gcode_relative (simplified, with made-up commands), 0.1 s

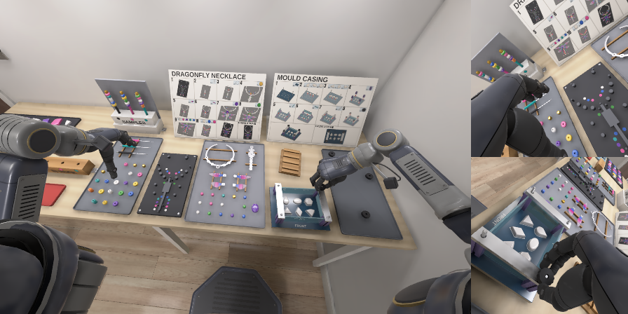R 447 -274 83, 0 0 -100, -11 99 0, 18, tips 14 30 124, 25 63 126, 6 63 126, -9 41 58, -21 40 52. L 403 368 230, 0 0 -100, -100 0 0, 96, tips 15 12 123, 21 -106 124, 4 -106 125, -13 -107 122, -28 -104 102. Base. Camera 107 7 664, 60 5 -80, 9 -100 0

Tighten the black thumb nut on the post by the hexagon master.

T1 G91 G1 X-0.3 Y0.1 Z0.1 A-0.1 B0.2 C-11.9 S3.4
T1 M100 (thumb) 0.9 -2.3 1.1
T1 M100 (middle) 0.4 1.2 0.1
T1 M100 (ring) -1.0 0.8 -0.3
